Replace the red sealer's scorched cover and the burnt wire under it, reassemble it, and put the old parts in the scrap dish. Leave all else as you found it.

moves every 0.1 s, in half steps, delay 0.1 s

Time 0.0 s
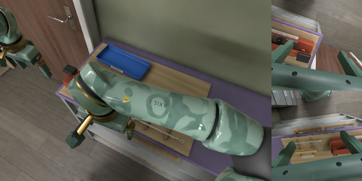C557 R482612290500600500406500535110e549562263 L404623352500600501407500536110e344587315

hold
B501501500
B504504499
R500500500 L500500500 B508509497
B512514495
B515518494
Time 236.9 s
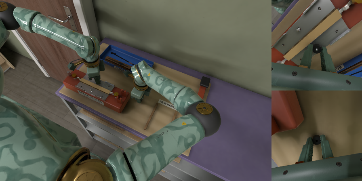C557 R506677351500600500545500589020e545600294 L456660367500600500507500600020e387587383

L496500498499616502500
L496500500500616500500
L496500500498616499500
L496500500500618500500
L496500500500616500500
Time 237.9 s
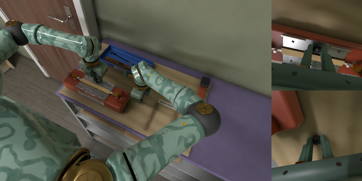C557 R506677351500600500545500589020e545600294 L456660367500600500585500447020e384604384

L496502498500618500500
L497502501500610500500
L500500500500570500500
L500500500500526500500
hold
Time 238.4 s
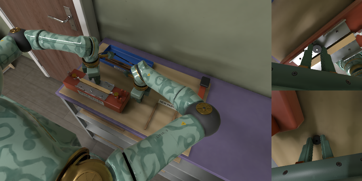C557 R506677351500600500545500589020e545600294 L455660367500600500516500401020e384612383

hold
L500500500500520500500
L500500500500536500500
L500500500500528500500
hold
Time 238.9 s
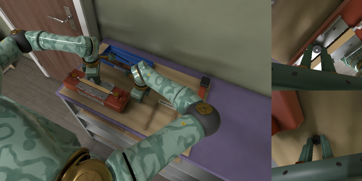C557 R506677351500600500545500589020e545600294 L455660367500600500500500400021e384613382

hold
L498500499500502500510
L498500499500502500509
hold
hold
R498494499 L499496497
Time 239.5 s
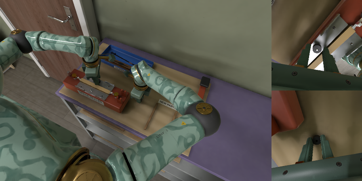C557 R506677351500600500545500589020e545600294 L455660367500600500499500400029e384613382

R498476499500498500500 L496476498500498500500e498488504
R496452498500496500500 L490454503500496500500e495472507
R492434499500492500500 L475444507500488500500
R485426500500486500500 L459446511500480500536
R480430503500480500500 L435448517500470500500
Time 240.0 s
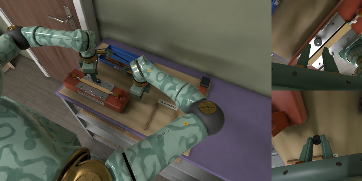C557 R504666351500600500541500591020e545593293 L451650368500600500505500400029e380605384

R473440502500474500500 L416446522500460500500
R465448501500466500500 L398446528500452500500
R461452501500458500500 L388448530499448502500
R451458504498446499500 L391454529499448502500
R442464505498438499500 L401462527499452502500
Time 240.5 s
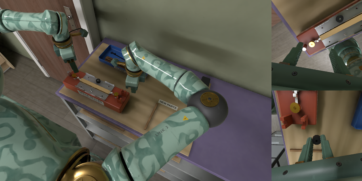C557 R496651352500600501510499600020e541583297 L426637375501600501544500410065e352592383

R433470505499430502500 L417478523499462502500
R425478504499420502500 L435492517499470502500
R418486506500410500500 L459500509499480502500
R411492507500404500500 L478504506499490502500
R408498508499400502500 L490504503
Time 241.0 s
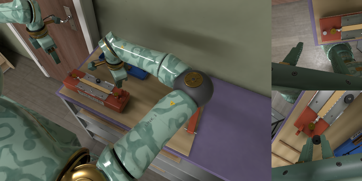C557 R476645353501600500439500579020e529577309 L409633379500600500568500427065e337590378

R407504506499400502500
R413508506499406502500 L499500497500500500500
R421514504499414502500
R436522504502430501500
R454528503502450501500
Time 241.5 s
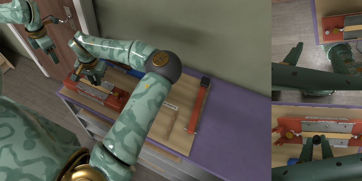C557 R452648354500600499400500505020e513577320 L408634380500600500568500427065e336590378

R474532500500470500500
R489536500500486500500
R498524499
hold
L500498500
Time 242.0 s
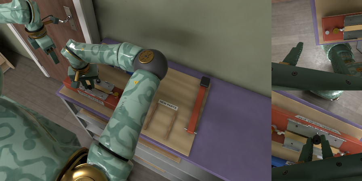C557 R447655354500600500401500485020e510580323 L408634380500600500568500427065e336590378

hold
R498500499
R498502499
R498504499
R498506499
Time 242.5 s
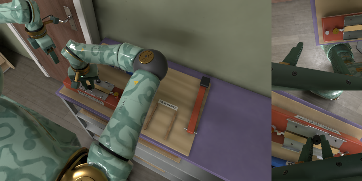C557 R447656354500600500401500485020e510581323 L408633380500600500568500427065e336590378

R501510498
R501512498
R500512500
R500508500
hold
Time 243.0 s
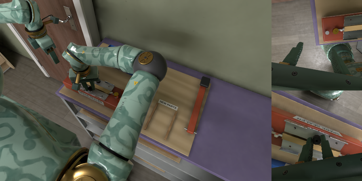C557 R447659354500600500401500485020e510583323 L408633380500600500568500427065e336590378

hold
hold
R499504497
R498508499
R500510500
R501508498500506500500
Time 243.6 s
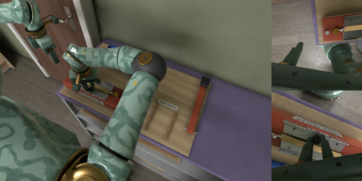C557 R447660354500600500401500485020e509584324 L408633380500600500568500427065e337590378

R501504498500546500500e506518500
R498502499500590500500
R498502499502610501500
R498502499502614501500
R498502499500614500500
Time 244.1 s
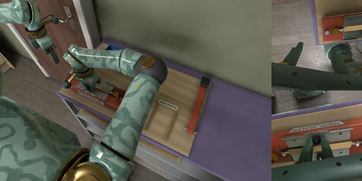C557 R447660354500600500418500557020e511588324 L408633380500600500568500427065e337590378

R498502499500616500500
R498502499502616501500e506534500
R498502499502614501500
R498502499502614501500
R498502499502614501500
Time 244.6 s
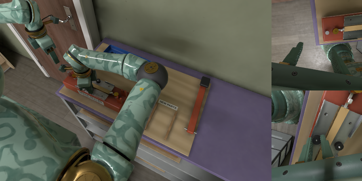C557 R447660354500600500510500599020e513595324 L408633380500600500568500427065e336590378

R498502499502614501500
R498502499500616500500
R498502499500616500500e501536498
R498504499503614499500
R498504499503614499500
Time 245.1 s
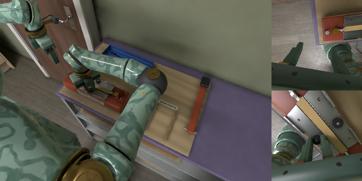C557 R447660354500600500592500539020e513602323 L408633380500600500568500427065e336590378

R498504499500616500500
R499504497500614500500
R499504497500614500500e495542496
R499504497500614500500
R499504497500616500500
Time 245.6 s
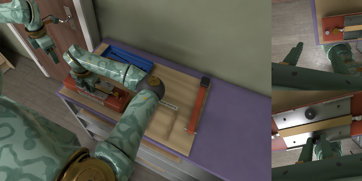C557 R447660354500600500579500439020e512611322 L408633380500600500568500427065e336590378

R499504497500614500500e494524498
R499504497501614498500e498510499
R499504497501616498500e500502500
R499504497500614500500e500500500
R499502497500614500500
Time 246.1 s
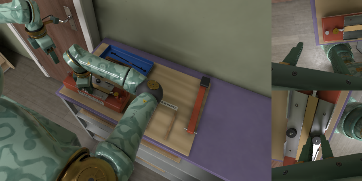C557 R447660354500600500485500401020e512614322 L408633380500600500568500427065e336590378

R499504497501608498500
R499504497500570500500
hold
hold
hold
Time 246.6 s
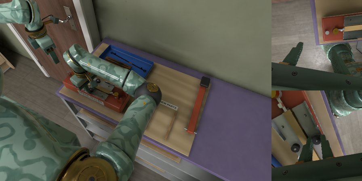C557 R447660354500600500438500421020e511617322 L408633380500600500568500427065e336590378

R499502497500500500510
hold
hold
hold
R500500500500474500500
R500498500500428500500
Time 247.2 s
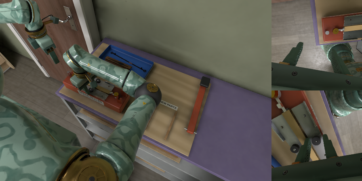C557 R447661354500600500440500420030e511617322 L408633380500600500568500427065e336590378

R501498498499396502500
R500496500499386502500
R500496500500384500500
R500498500500384500500
R500498500499384502500
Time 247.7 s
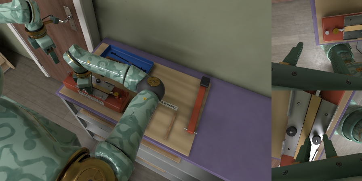C557 R447660354500600500534500406030e513607323 L408633380500600500568500427065e336590378

R500496500499384502500
R500496500500382500500
R501498498500382500500
R501500498500384500500
R500498500500384500500
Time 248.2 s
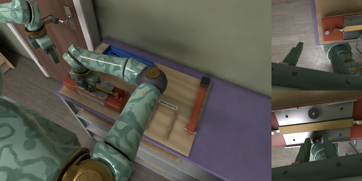C557 R447660354500600500599500488030e513597323 L408633380500600500568500427065e336590378

R498498499498384499500
R498498499497382501500
R498498499499382502500
R500498500499384502500e498484499
R501500498500384500500
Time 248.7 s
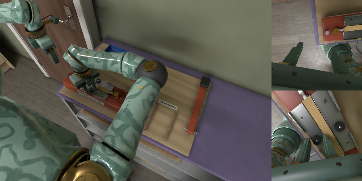C557 R447660354500600500556500583030e512590324 L408633380500600500568500427065e336590378

R500500500500384500500
R500498500500384500500
R500498500499384502500
R501498498497382501500
R501498498498382499500
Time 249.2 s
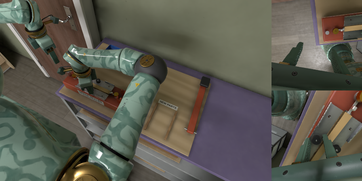C557 R447660354499600500452500588030e510584323 L408633380500600500568500427065e336590378

R500498500500384500500
R498500499500384500500
R500500500500410500500
R500500500500456500500
R501498498500488500470
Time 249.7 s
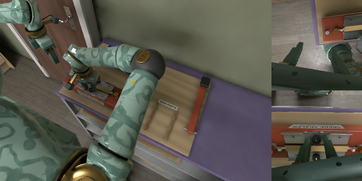C557 R447660354500600500401500512030e508581323 L408633380500600500568500427065e336590378

hold
hold
hold
R498498499500528500500
R498498499500574500500
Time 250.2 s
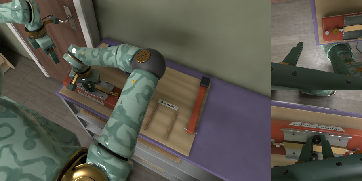C557 R447660354500600500401500513021e509581323 L408633380500600500568500427065e336590378

R498500499500606500500e508522501
R498500499500616500500
R498500499502618501500
R498500499502618501500
R498500499502616501500
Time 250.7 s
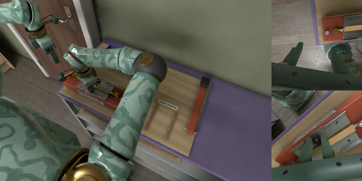C557 R447660354500600500457500590021e510586324 L408633380500600500568500427065e337590378

R498500499502616501500
R498500499502618501500
R498500499500618500500
R497500501500616500500
R497500501503616499500e504530500
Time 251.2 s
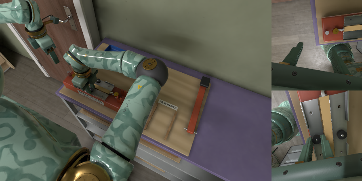C557 R447660354500600500561500579021e512591324 L408633380500600500568500427065e336590378

R497500501503616499500
R498500499502618501500
R498500499502616501500
R498500499500616500500
R498500499500618500500
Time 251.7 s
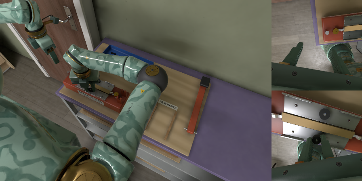C557 R447660354500600500598500483021e513599323 L408634380500600500568500427065e336590378

R500500500501618498500
R500500500501616498500
R500500500502616501500e499540497
R498500499502616501500
R498500499500616500500
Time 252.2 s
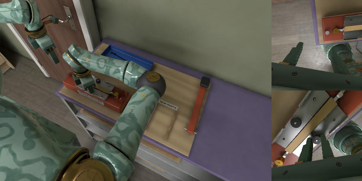C557 R447660354500600500529500404021e513608323 L408634380500600500568500427065e336590378

R499500497500618500500
R499500497500616500500
R499500497500590500500
R499500497500544500500
hold
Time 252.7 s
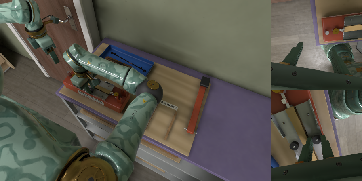C557 R447660354500600500439500421021e512615322 L408633380500600500568500427065e336590378

hold
R499500497500500500510
R499500497500500500509
hold
hold
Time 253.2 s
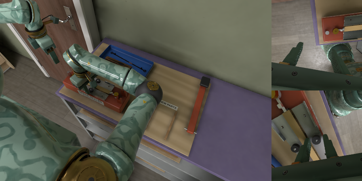C557 R447660354500600500438500422030e512615322 L408633380500600500568500427065e336590378

R500500500500492500500
R500500500500450500500
R500498500500406500500
R501498498500386500500
R501498498499384502500e506470502
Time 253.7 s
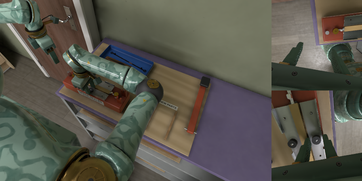C557 R447660354500600500480500402030e512609323 L408633380500600500568500427065e336590378

R500498500499384502500
R500498500500384500500
R500498500500384500500
R500500500500384500500
R501500498500384500500
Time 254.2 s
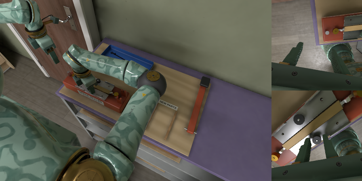C557 R447660354500600500578500437030e513600323 L408633380500600500568500427065e336590378

R501498498497384501500
R498498499497384501500
R498498499500382500500e497478501
R500498500500382500500
R500498500499384502500
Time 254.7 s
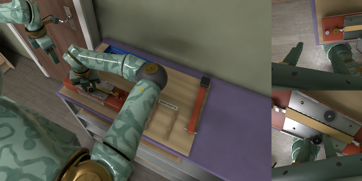C557 R447660354500600500591500541030e512593324 L408634380500600500568500427065e337590378

R500498500499384502500
R501498498500382500500
R501498498500382500500
R500498500500384500500
R500500500497384501500
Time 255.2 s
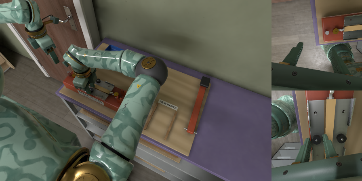C557 R447660354500600500505500600030e511586324 L408633380500600500568500427065e336590378

R500500500498384499500
R498498499500382500500
R499498497500384500500
R501498498499384502500
R500498500498392499500
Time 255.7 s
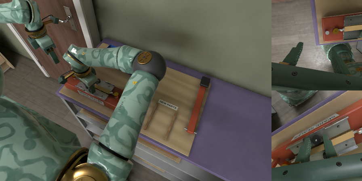C557 R447660354500600500414500550030e509581323 L408633380500600500568500427065e336590378

R500500500498432499500
R500500500500476500470
hold
R501498498
hold
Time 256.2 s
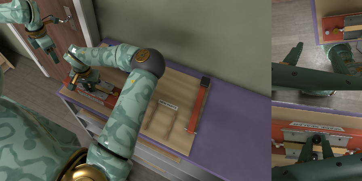C557 R447660354500600500401500511021e508580323 L408633380500600500568500427065e336590378

R498498499500508500500
R498498499500548500500e504514502
R498498499500592500500
R498498499502614501500
R498498499502620501500
